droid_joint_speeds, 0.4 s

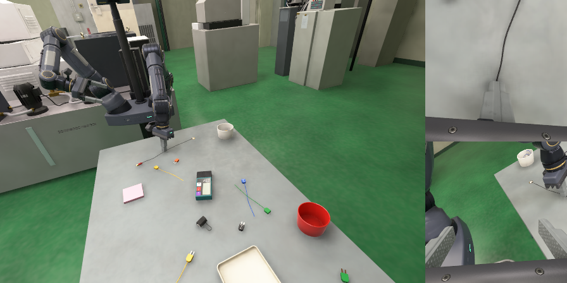R joints 1 12 -6 107 44 78 84, 387 -103 286, -7 89 -45, 94 -10 -33, 110. L joints -17 56 -26 78 14 42 124, 594 156 16, 13 -14 -98, -74 -68 0, 0. Torso joints 531. Base. Camera 1496 272 601, -83 13 -54, 21 98 -8

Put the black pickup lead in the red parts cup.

[0.00, 0.00, 0.00, 0.00, 0.00, 0.00, 0.00, 0.00, -0.19, -0.24, -0.12, 0.05, -0.08, 0.14, 0.09, 1.00, 0.000, 0.000, 0.000, 0.000]
